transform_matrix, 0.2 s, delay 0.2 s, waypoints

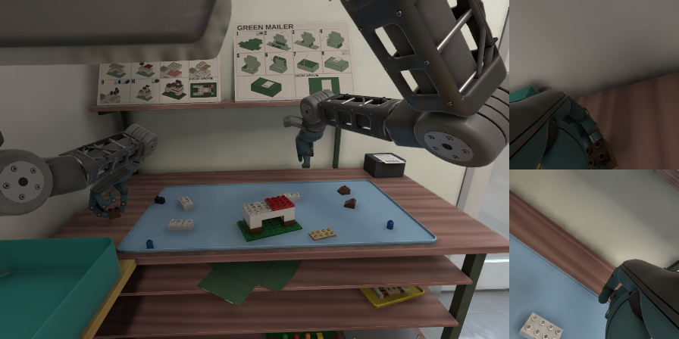R 510 -365 130, 0 -1 -100, 100 -5 0, 31, tips 16 15 108, 16 79 108, 7 44 75, -10 40 66. L 429 209 49, 0 0 -100, 46 -89 0, 27, tips 15 -25 124, 24 -66 125, 6 -67 125, -10 -40 58. Base. Camera -257 -168 399, 94 -5 -34, -7 -100 -3
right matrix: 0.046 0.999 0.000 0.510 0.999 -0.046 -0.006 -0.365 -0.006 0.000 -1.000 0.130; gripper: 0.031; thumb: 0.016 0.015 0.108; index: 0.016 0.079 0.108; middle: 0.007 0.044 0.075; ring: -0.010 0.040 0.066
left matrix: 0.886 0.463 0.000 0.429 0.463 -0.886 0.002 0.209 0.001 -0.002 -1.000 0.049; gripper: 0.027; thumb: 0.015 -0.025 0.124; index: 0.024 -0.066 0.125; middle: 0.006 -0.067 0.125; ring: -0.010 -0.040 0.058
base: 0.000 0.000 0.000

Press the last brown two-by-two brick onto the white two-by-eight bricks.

right matrix: 0.057 0.998 0.000 0.509 0.998 -0.057 -0.005 -0.364 -0.005 0.001 -1.000 0.130; gripper: 0.032; thumb: 0.016 0.014 0.107; ring: -0.010 0.041 0.065
left matrix: 0.891 0.455 -0.005 0.428 0.455 -0.891 -0.002 0.210 -0.005 -0.001 -1.000 0.058; gripper: 0.012; thumb: 0.016 -0.039 0.121; index: 0.023 -0.059 0.123; middle: 0.006 -0.061 0.123; ring: -0.010 -0.042 0.056
base: 0.000 -0.001 0.000
